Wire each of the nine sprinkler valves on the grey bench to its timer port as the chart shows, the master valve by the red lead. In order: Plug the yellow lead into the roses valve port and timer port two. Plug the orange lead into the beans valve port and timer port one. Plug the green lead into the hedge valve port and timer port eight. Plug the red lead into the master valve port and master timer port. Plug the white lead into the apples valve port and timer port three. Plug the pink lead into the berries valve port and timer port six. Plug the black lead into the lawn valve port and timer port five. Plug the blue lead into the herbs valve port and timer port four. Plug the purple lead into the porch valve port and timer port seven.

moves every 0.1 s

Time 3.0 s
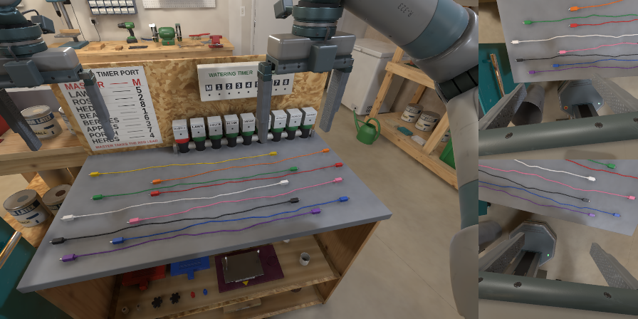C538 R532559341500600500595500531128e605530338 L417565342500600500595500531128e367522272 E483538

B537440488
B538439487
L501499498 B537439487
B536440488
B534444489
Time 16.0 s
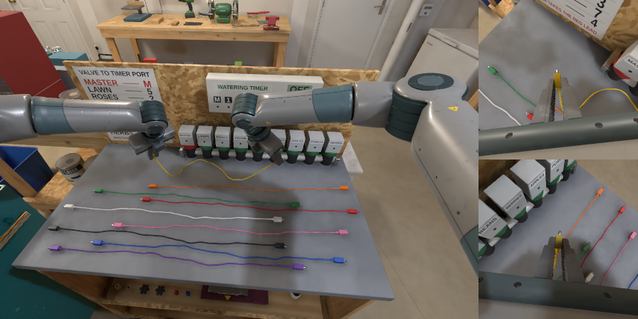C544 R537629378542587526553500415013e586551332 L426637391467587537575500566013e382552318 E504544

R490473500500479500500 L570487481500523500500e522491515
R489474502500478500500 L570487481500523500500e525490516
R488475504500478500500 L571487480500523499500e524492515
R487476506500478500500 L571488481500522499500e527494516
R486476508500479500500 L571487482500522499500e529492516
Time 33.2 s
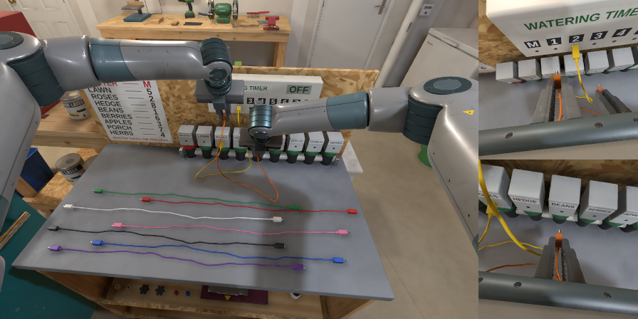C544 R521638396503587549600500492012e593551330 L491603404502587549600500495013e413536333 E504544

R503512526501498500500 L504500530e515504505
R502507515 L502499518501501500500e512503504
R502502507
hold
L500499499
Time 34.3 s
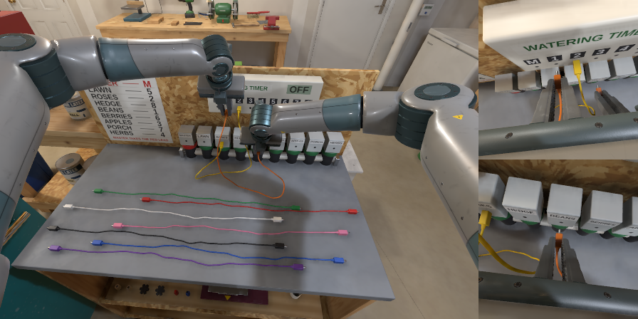C544 R522641402503587550600500493012e591554330 L492604411503587550600500494013e417537334 E504544

R501499510 L502498509
R501499512 L502499511
R501499512 L502499511
R501499511 L501499511
R501499510 L501499510
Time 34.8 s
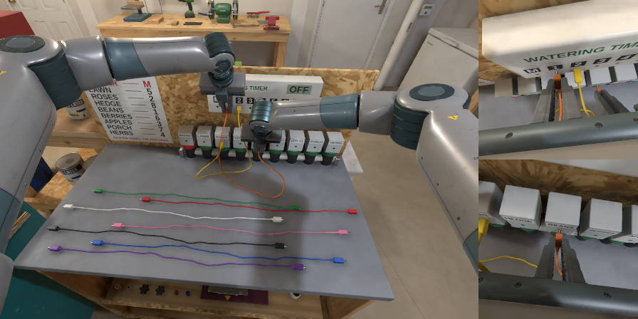C544 R522641406503587549600500493012e589555331 L493603415503587549600500494013e419538336 E504544

R501499511 L501499511
R501499511 L501499511
L501499510
hold
hold
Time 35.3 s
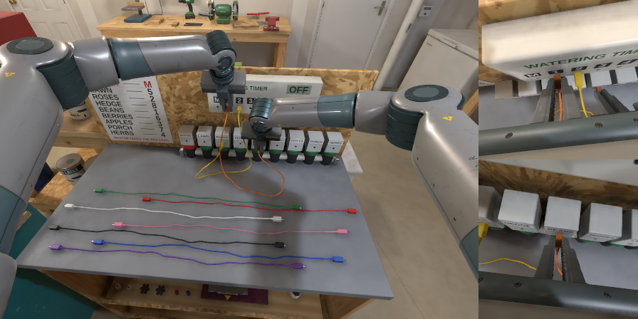C544 R523641409503587548600500493012e588556332 L493603418503588548600500494013e422539337 E504544

R500499502 L500499503
R500499500502500500518 L500499501502500500518
R500499499 L500499500
hold
hold
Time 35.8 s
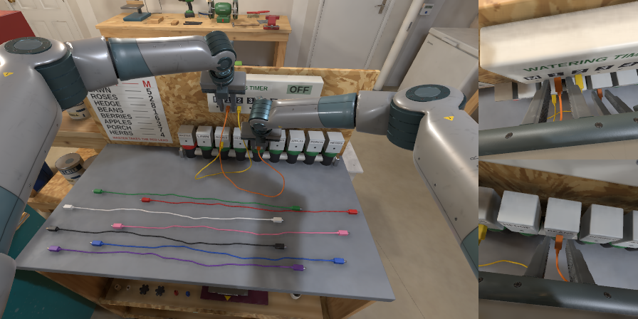C545 R522641408503587549600500493030e588555330 L493604417503587549600500494031e421538335 E504544

R500496495 L500496494
R499493487 L499494484
R498491477 L498493473e489493496
R498487468500504500500 L496490457500496500500e485487494
R497485462500508500500 L491488446500491500500e482484492
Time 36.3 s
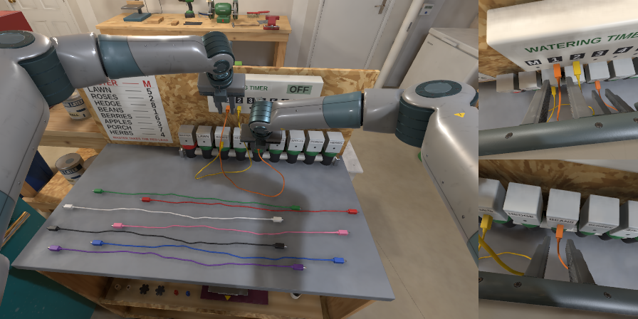C544 R522638401504587550600500491030e591553330 L492601408502587550600500496031e417536334 E504544

R497484461500514500500 L479492441500484500500e478488491
R498485463500519500500 L463501445500480500500e474493490
R498486465500522500500 L447513457499477500500
R499488467499524499500 L437522470499476500500
R501490466499524499500 L432528481499476500500
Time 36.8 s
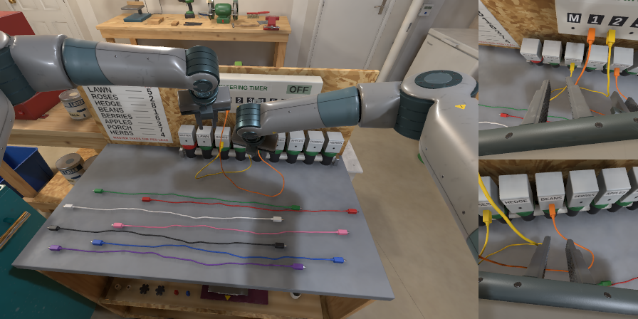C544 R521633387517586547593501464030e588549331 L475604390488586549597500524031e405533330 E504544

R505492466499523500500 L431530485499476500500e465516487
R509495466500523500500 L431530487499476501500
R513498467500523500500 L431529486499476501500
R517502468500524499500 L432529487500476501500
R520505471500524500500 L431529487500476500500e468520483
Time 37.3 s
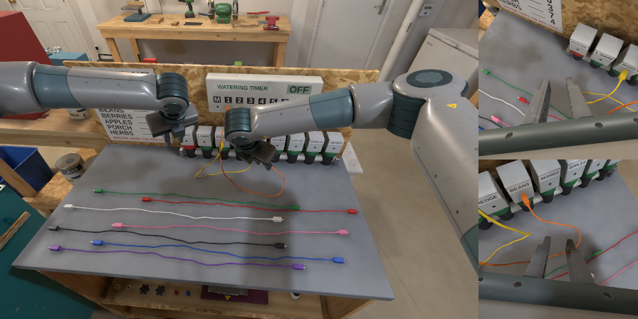C544 R526632374532587539577501436030e585549332 L447617385473587542583500555031e390541324 E504544

R522508474499523500500 L432529488500476500500e471518483
R525510477499523500500e505509499 L432529488500476500500e472515482
R527512479499523500500 L433529487500477501500
R528513481500524500500 L433529487500477501500
R528514482500524500500 L432529487500477501500
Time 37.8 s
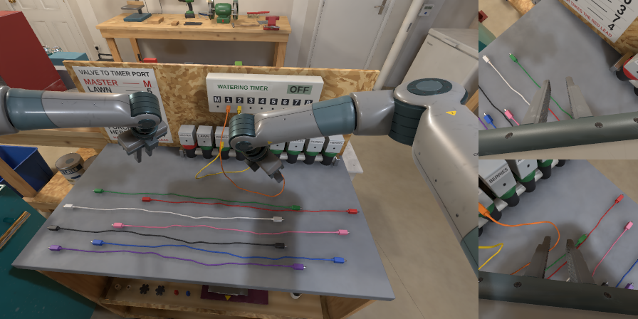C544 R536636365542587526551500414030e587553331 L418630380460587530561500580031e378547315 E504544

R527515483500523499500 L432528488500476500500e476517480
R527516484500523499500e506508499 L433529488500476500500e479515483
R527518484500523500500e506502498 L433529488500477500500e481514484
R526519484500523500500e507505498 L435531487500477501500e484516484
R525520485500523500500e509511497 L437531488500478501500e487516487
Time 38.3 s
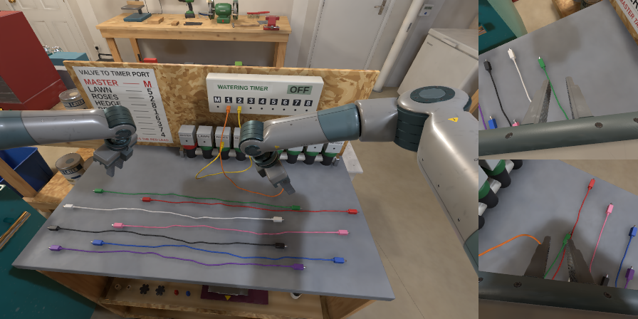C544 R547644359549587511521500402030e591556331 L391643375453587515531500595031e369554307 E504544

R521523486500523500500 L442533489500479501500
R519526489500523500500 L449532491500481500500
R515526491500520500500 L460527492501485500500
R511523493500515500500 L471520494501490500500
R507515495500509500500 L484511496
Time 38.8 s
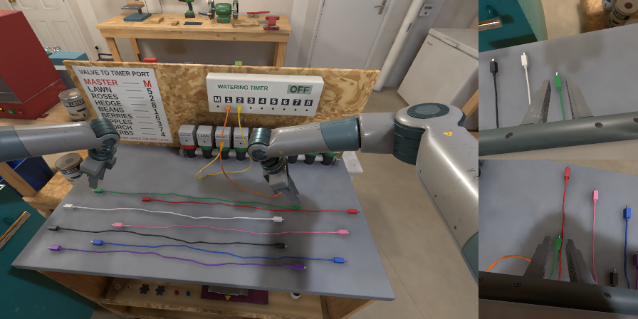C544 R553654356550586496492500400030e594563329 L372654372451587504508500600031e365560302 E504544

L493504497500498501500
hold
hold
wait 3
R501499498
hold
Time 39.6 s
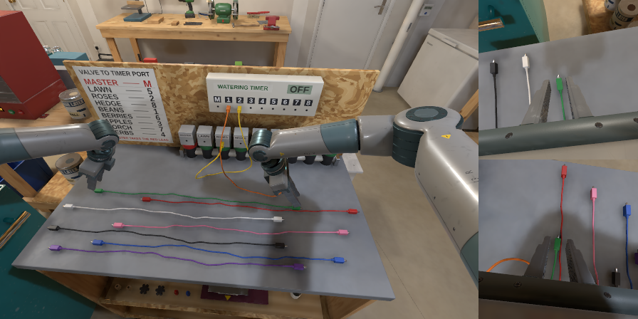C544 R554655355550586495490500400030e594565329 L371655371450587503507501600031e365561302 E504544

hold
hold
R502508499 L502507499
R502517500500501500500 L502516499
R502523500 L502523499
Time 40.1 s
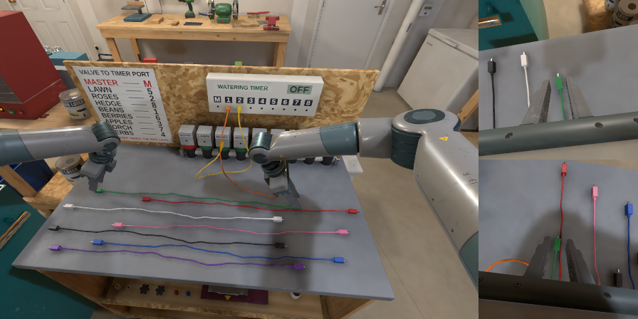C544 R554658355550586495490500401030e594566329 L371658372450587503507501600031e366562303 E504544

R501523500 L501523500e508510507
R501518500 L501518500
R501513499 L501512499
L501506498
L501502498
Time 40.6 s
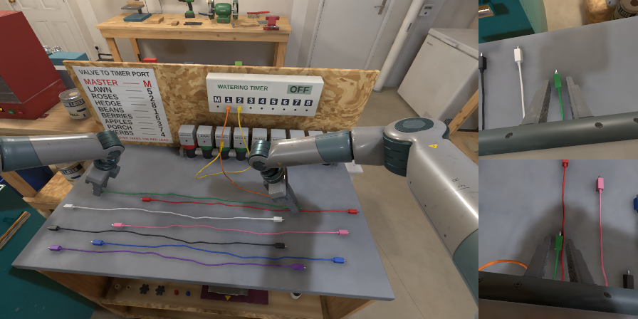C544 R554665356550586494489500401030e592571329 L371665372450586503507501600031e367565304 E504544

R500500499
R500500499500501501470 L501499499500500500470
hold
hold
hold
hold
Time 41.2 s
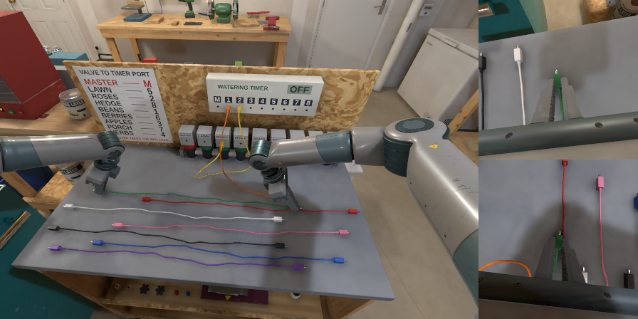C544 R554665356549587494488500401013e592571329 L371665372450587503507501600013e368565305 E504544

hold
R498488499 L504486498
R495477499501499500500 L509473498
R492466500501494500500 L518458498501505500500
R492462501500488500500 L528452497500511500500e496478498
R494462504500482499500 L543454499500517500500e500478502
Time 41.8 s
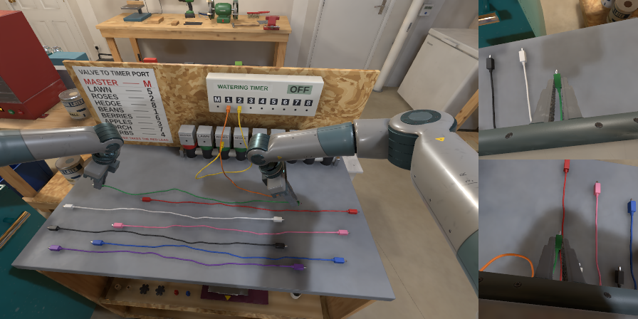C544 R552656356550587497494500400013e593566329 L376655371450587506512500599013e366561303 E504544

R497463507500479499500 L557462499500520500500e508483510
R501465511500477500500 L567474500499521500500e515488517
R503467513499477500500 L572481501500522500500e520493521
R505467515499477500500 L573485501500522500500e525494525
R506468516500477500500 L574486500500522500500
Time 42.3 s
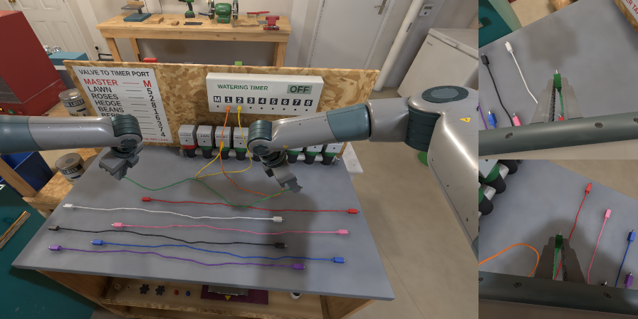C544 R551642361548587513525500403013e595554329 L402643372454586521541500591013e370555308 E504544

R507468517500477500500 L574487500500522500500
R508469518500477500500 L575487500500523500500e533496528
R509469519500477500500 L575487501500523500500e534496528
R509470520501476500500 L575487501500523500500e537493527
R509470519501476500500 L575487500500522499500e538493526
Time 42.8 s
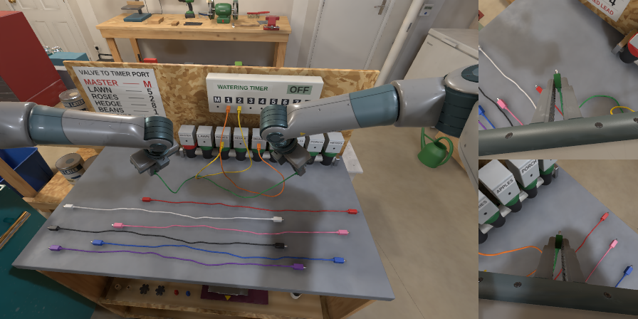C544 R554630369541587528556500417013e603544326 L432639373463586534568500573013e383553319 E504544

R509470519501476500500 L576487500500522499500
R509470519500477500500 L576487500500522500500
R509470519500477500500 L576487500500523500500e543496523
R509470520500477500500e525482484 L575487500500523500500e545493522
R509470519500477500500 L575486501500523499500e544492519
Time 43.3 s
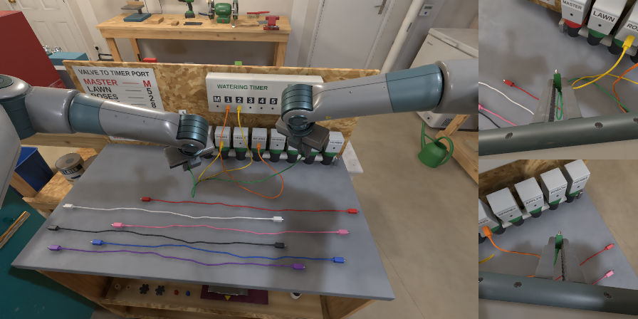C544 R557617377530587540580500440013e613535321 L462633374475586544587500548013e400550329 E504544

R509469521500477500500 L575486501500523499500e547492518
R509472521500477500500 L575488502500523500500e545494516
R508473524501476500500 L573492510500523500500e545497514
R508476526501476500500 L569498520500523500500e542502512
R507479529501477500500 L555508536500523499500e530507508
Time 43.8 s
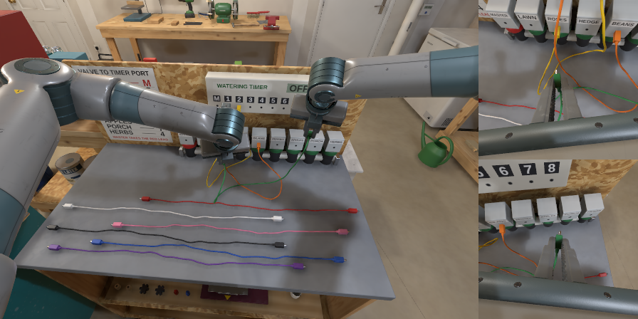C544 R560606387515587548595500470013e623529314 L493629378490587549598501518013e418547336 E504544

R506483531500478500500 L539516548500522499500
R504490535500482500500 L521523554501518499500
R503494539500488500500 L509524553501513499500
R502498536 L502520544
R501500529501498500500 L500515534e511513502
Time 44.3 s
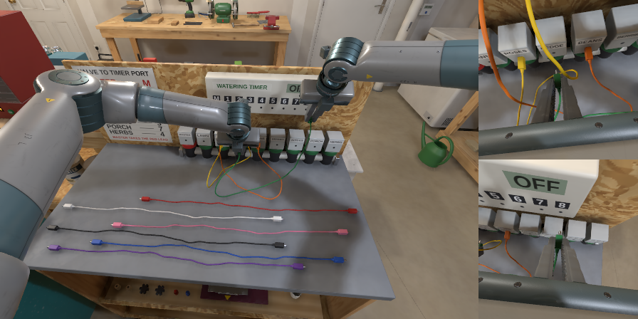C544 R562602401504587549600500493013e624531313 L503637398502587549600501494013e425553338 E504544

R500499517 L499509519
R500498507 L499503508
hold
hold
hold
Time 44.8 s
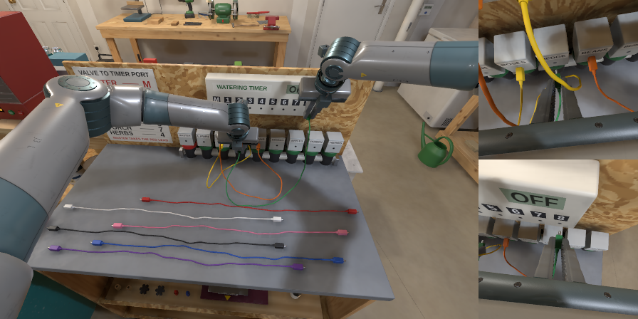C544 R562603406503586550600500493013e622532315 L503641403503587550600500494013e426555338 E504544

hold
hold
L499499499
R498499498 L498500499
hold
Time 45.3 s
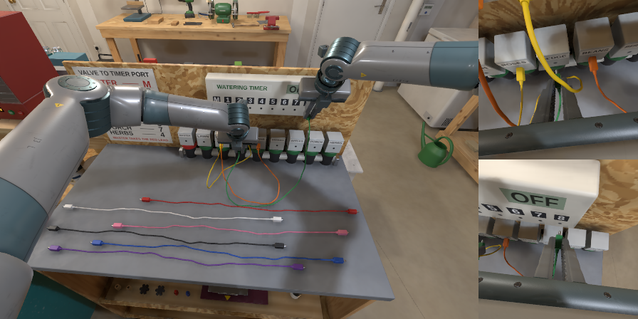C544 R562603406503587550600500493013e622532315 L503641403503587550600500494013e426555338 E504544

R498499499 L498500499
hold
hold
hold
R499498504 L500498504
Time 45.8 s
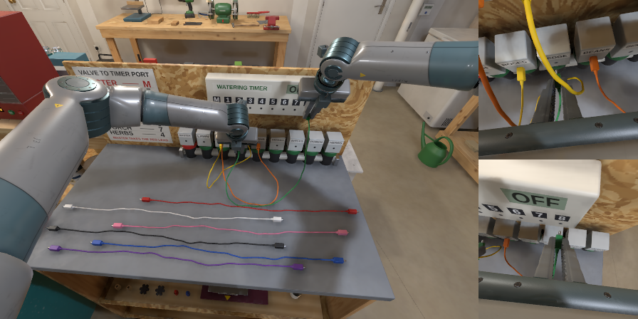C544 R562603406503587550600500493013e622532315 L503641403503587550600500494013e426555338 E504544

R500498509 L501498509
R500498512 L502498512
R500499512 L501499512
R500499511 L500499511
R500498510 L500499510
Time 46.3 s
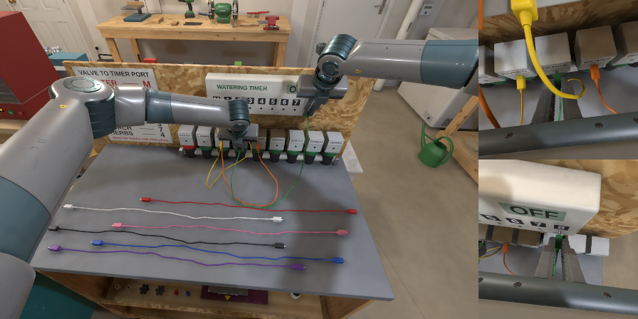C544 R562603411503587550600500493013e619533317 L504641408503587549600500494013e428556339 E504544

R500498510 L500499511
R500498511 L500499512
R500499510
hold
R500499506502499500500
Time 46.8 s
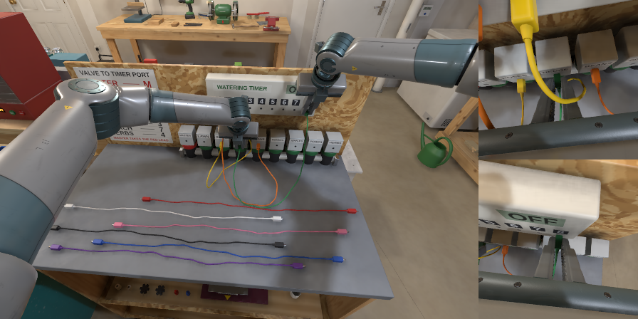C544 R562603414504587549600500493013e617534319 L504641411502587549600501494013e430557340 E504544

hold
hold
hold
R499499502 L499499503
R499499500502500500517 L499499501502500499518
R499499499 L499499500
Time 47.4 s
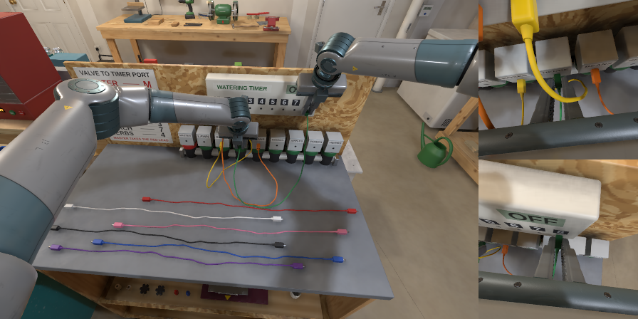C544 R562603414503587549600500494020e617534319 L503641411503587549600500494029e430557340 E504544

hold
hold
R499495494 L499496494
R499494485 L499493485
R498493474500501500500 L498490475500499500500e493490499
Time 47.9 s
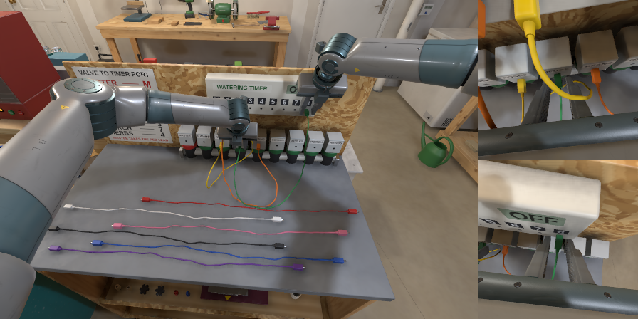C544 R562603412503587550600500494030e619533317 L503641409503586550600500494031e428557339 E504544

R497491462500505500500 L497484462500495500500
R497489453500510500500 L495480451500489500500
R500493449500516500500e506486492 L493479444499483500500
R504499450499521500500 L490479443499479501500
R510509454499524500500 L482482445499476501500e502489500
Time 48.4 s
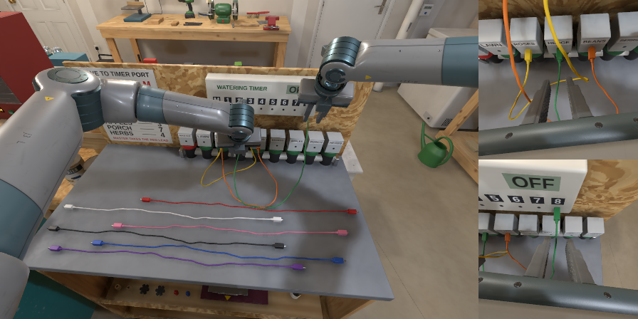C544 R562600394510586550598500479030e624528312 L502633390496586550600499509031e425551338 E504544

R515517458499525500500 L473487450499475501500e497491499
R521525463499525500500 L460494459500474501500
R523528468499525500500 L451501467499474501500
R525531471499525500500 L444506477499474500500
R525533474500525500500 L441510484499474500500e472509494
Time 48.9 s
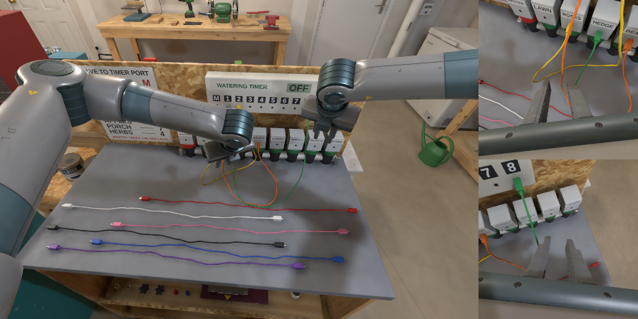C544 R570608380526587542584501446030e625529312 L487630374479587545590500543031e420548337 E504544

R526534475500525499500 L439513488500474500500e471510492
R526534475500525499500 L440513490500474501500e472509492
R527535474499525500500 L440514489500474501500e470511491
R527533475500525500500 L441511490500474501500
R527533475500525500500 L440512489500475500500
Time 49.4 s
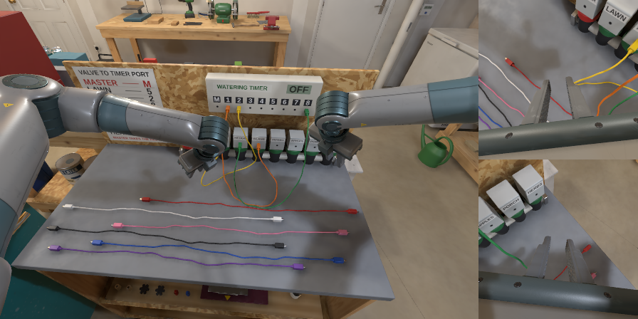C544 R582624370539587530560500420030e627538313 L463636369464587534568500573031e407553333 E504544

R526534475500525499500 L441513490500475500500
R526534476500525500500 L440513490500475500500e468510485
R526534476500525500500 L441514490499475500500e471510485
R526535476500525500500 L442516491500475500500e471511484
R526536476500525500500 L444519491500475500500e473513484
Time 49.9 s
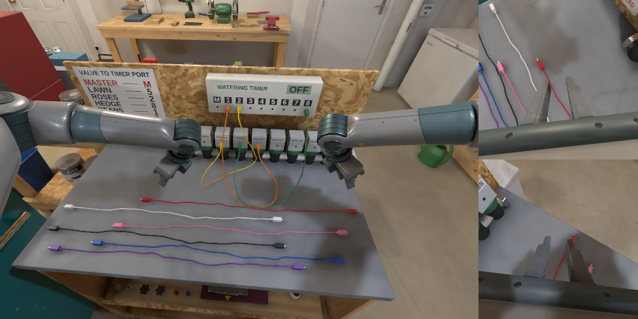C544 R593639361548587514528500404030e630548312 L439643366454587519539500592031e393558326 E504544

R524537478500524500500 L449525491500475501500e478516486
R521537480500523500500 L454529492500477501500e483518488
R518533483500519500500 L464528493500481500500e489518491
R514527487500515500500 L474524495500487500500e493514494
R508516492 L485514497500493500500
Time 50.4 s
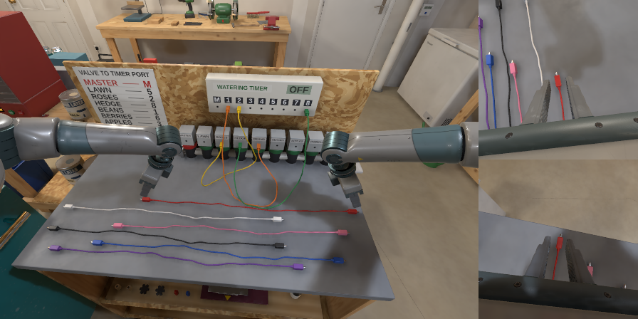C544 R602653353550587499498500400030e632558310 L421654363451587504509500600031e385564320 E504544

R504508495500504500500
L498501498
hold
hold
hold
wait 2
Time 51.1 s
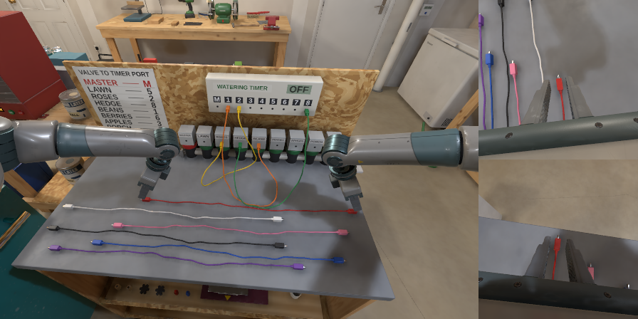C544 R603655352550587497494500400030e632559310 L419655362450587503507500600031e385565320 E504544

L501498499
hold
hold
R500508499 L501508499
R500517499 L501517500
R500524499 L501524499
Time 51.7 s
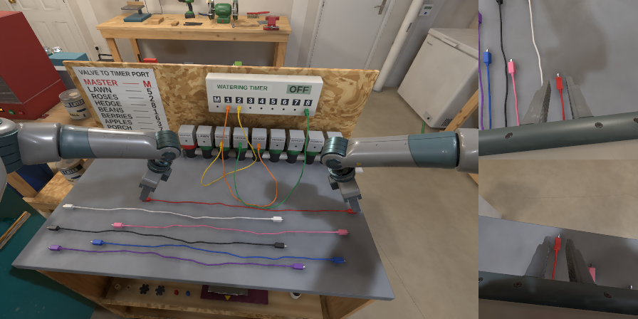C544 R603658353550587497494500400030e632560311 L420658363450587503507501600031e385566321 E504544

R500523499 L501523500
R500518499 L500518499
R500513499 L500513499
R500507499
L500503499
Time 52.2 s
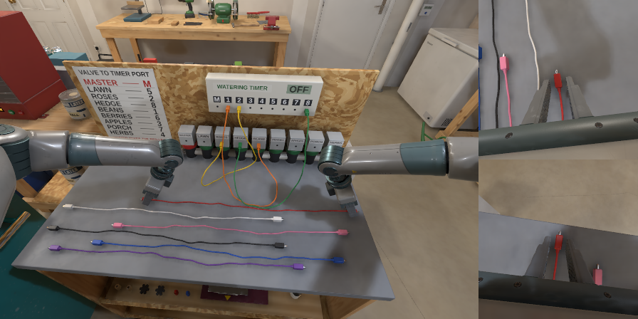C544 R603665352550587497494500400030e630565311 L420665362450587503507501600031e387570321 E504544

hold
R500500499500500500470 L500499499500500500470
L500499499
hold
hold
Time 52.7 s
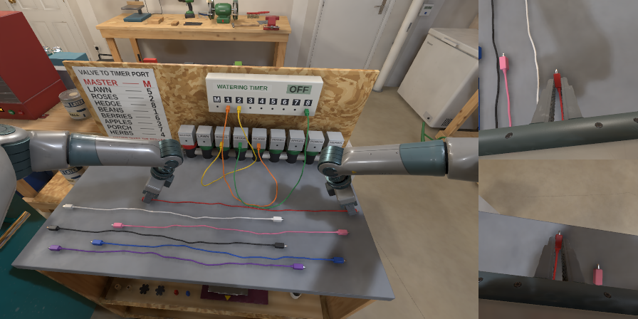C544 R603665353550587497494500400013e630565311 L420665362450587503507501600013e387571321 E504544

hold
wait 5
R497488499 L503488499
R493475500500499500500e497484504 L506478499
R485459502500494500500 L509468499501505500500
R477451504500489500500 L510466498500511500500e498478502
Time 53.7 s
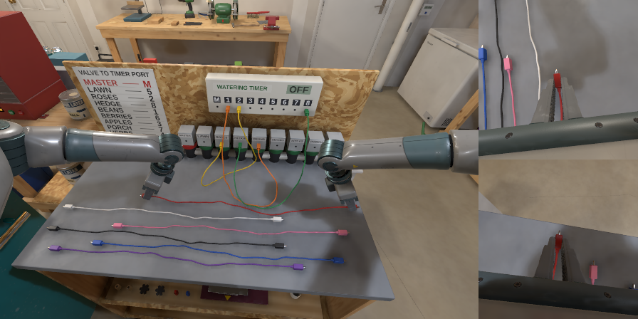C544 R600657353550587499498500400013e630561312 L421659362450587504509500600013e386568321 E504544

R464451508500484500500 L511468499500517500500
R454455512500481500500 L512470502500521500500
R445462517500479500500 L514473505500522500500
R439468521500478500500 L515475508500523500500
R437472522500477500500 L516477509500523500500
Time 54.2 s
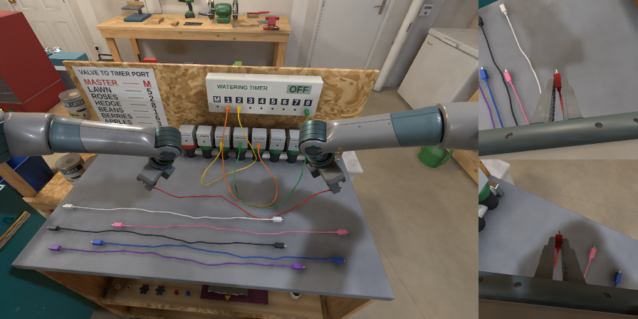C544 R580641359548587513525500403013e621551318 L427647364454587519538500592013e385560321 E504544

R436474522500477500500 L517477510500522500500
R436474521500477500500 L517478511500522500500
R435473522500477500500e456481519 L519479512500522500500e501484502
R436473522500477500500 L519480513500523500500
R435473522500477500500 L520481514500523500500
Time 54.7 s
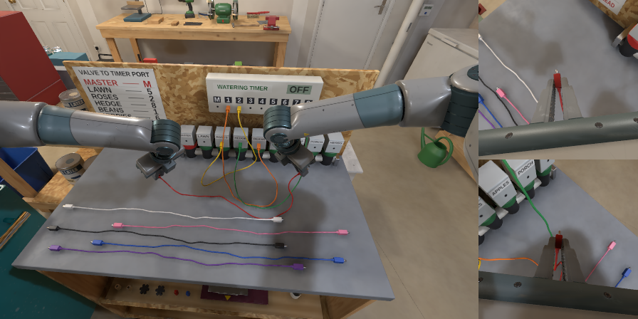C544 R553630368542587527555499417013e604544326 L434639370462587532565500576013e384554320 E504544

R436474522501478501500 L519481515500523500500
R435474522501478501500 L520482516500523500500
R436474522501477501500 L519484518501523500500
R436473522500477500500 L519487520501523500500e499489499
R436473522500477500500 L517490522501523500500e500492499
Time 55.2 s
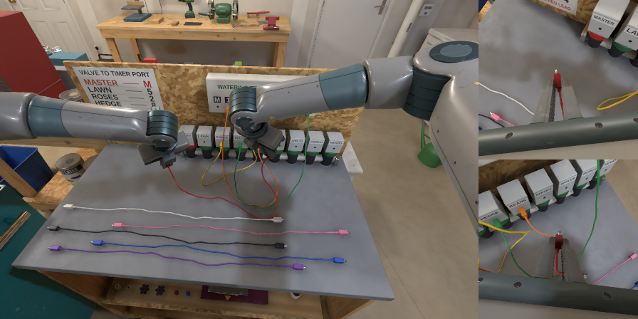C544 R526620378531587539579499438013e586538330 L442633377475587543586500550013e383549320 E504544

R436473522500477500500 L516492524500523500500
R435473522501477501500 L514496525500523499500
R436473522501477501500 L512499526500523499500
R436473523501477501500 L509503527501523499500
R437474525501477501500 L507506527501523500500
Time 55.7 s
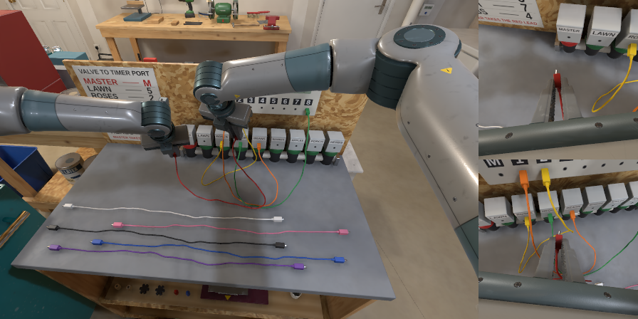C544 R500609387517587546594499467013e570533331 L447632389490587549598500520013e382547318 E504544

R441476532501477501500 L505509527501523500500e497503498
R449479540501477501500 L504511527501522500500
R466486547501482501500 L504513530500517500500
R483493549501488501500 L504515532500511500500
R497498543501494501500 L505514530
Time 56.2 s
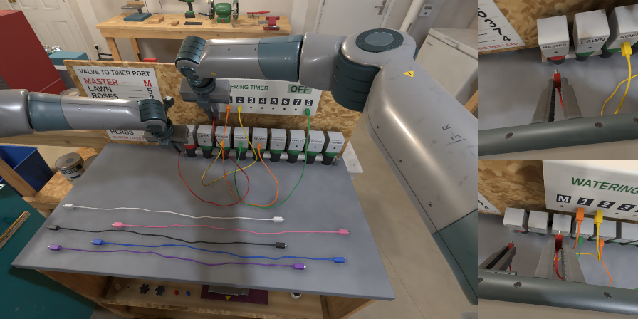C544 R483602404504587549600500492013e556534331 L448638401503587549600500495013e383549319 E504544

R503501534 L504511525
R504500520 L503505515
L501502506501500500500
R502498501501500500500
hold
